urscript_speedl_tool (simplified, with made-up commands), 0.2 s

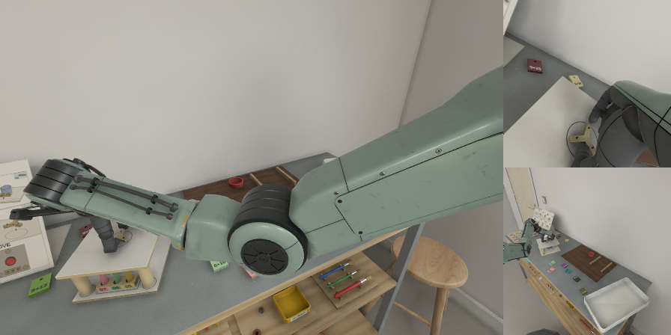R -350 408 430, 0 100 0, -11 0 99, 25, tips 23 25 129, 22 86 131, 8 53 85, -13 49 76. Base. Camera 500, -2 46 89, 100 5 0

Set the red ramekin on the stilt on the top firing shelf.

speedl(in_tool([-0.003, 0.002, -0.105, 0.00, 0.00, 0.00]), a=5)
rq_move(202)
set_thumb([0.000, 0.000, 0.000])
set_index([0.000, 0.000, 0.000])
set_middle([0.004, -0.002, 0.011])
set_ring([0.000, 0.002, 0.011])
set_base([0.000, 0.000, 0.00])
